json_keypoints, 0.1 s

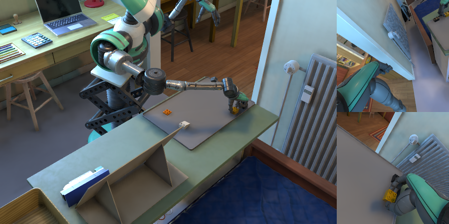R 682 -72 24, -1 0 -100, 45 89 -1, 28, tips 15 25 124, 23 67 125, 7 67 125, -10 40 66, -22 39 59. L 362 436 210, 0 0 -100, -100 0 0, 96, tips 15 12 123, 21 -106 124, 4 -106 125, -13 -107 122, -28 -104 102. Base. Camera 876 -1442 1115, -29 71 -64, 92 38 1
{"right": {"points": [682.8, -71.9, 144.2, 671.3, -93.5, 24.3, 692.7, -51.0, 24.1], "thumb": [15.2, 24.8, 124.4], "index": [23.4, 67.3, 125.2], "middle": [6.5, 67.5, 125.2], "ring": [-10.0, 40.2, 65.7], "little": [-21.6, 39.4, 59.0]}, "left": {"points": [362.1, 436.3, 330.1, 304.0, 436.3, 210.1, 420.0, 436.2, 210.1], "thumb": [15.0, 12.0, 123.1], "index": [21.1, -105.7, 124.2], "middle": [4.0, -106.2, 125.3], "ring": [-12.5, -106.9, 121.5], "little": [-28.1, -104.4, 102.2]}, "base": [0.0, 0.0, 0.000]}

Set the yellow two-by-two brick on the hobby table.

{"right": {"points": [682.0, -72.0, 148.7, 674.2, -86.2, 28.8, 688.2, -58.3, 28.7], "thumb": [18.2, 57.7, 111.9], "index": [21.5, 51.3, 120.3], "middle": [5.5, 52.5, 118.7], "ring": [-10.0, 40.1, 62.8], "little": [-21.0, 39.4, 56.4]}, "left": {"points": [361.9, 436.2, 330.2, 303.8, 436.2, 210.2, 419.8, 436.0, 210.2]}, "base": [0.1, 0.0, 0.000]}
